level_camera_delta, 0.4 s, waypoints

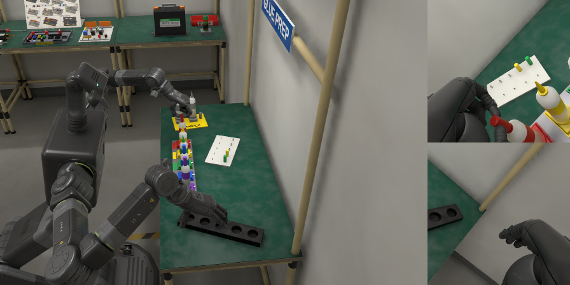R -34 875 788, 0 100 0, 98 0 20, 96, tips 15 -12 123, 21 106 124, 4 106 125, -13 107 122, -28 104 102. L -144 986 1515, 5 100 -1, -99 6 15, 4, tips 18 -33 106, 18 -58 109, 7 -45 62, -10 -43 56, -22 -42 51. Base. Camera 1898, 0 60 80, 100 0 0

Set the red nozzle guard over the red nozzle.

R500500500500500500500 L500501500500500500512t500510502i499490500m500501504r500502504l500501503 B500500500
